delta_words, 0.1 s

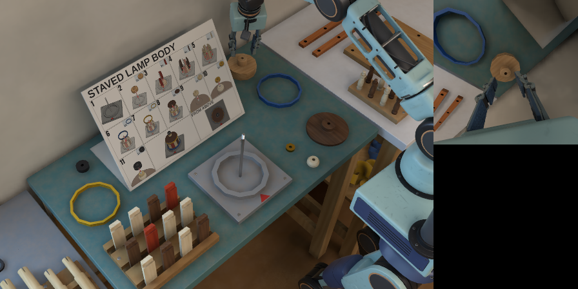R 94 1137 1271, -3 98 20, -99 0 -15, 50. Base. Camera 2028, 1 78 62, 100 -1 0

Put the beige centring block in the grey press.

R left 1 down 3 tipaway 1 cw 1
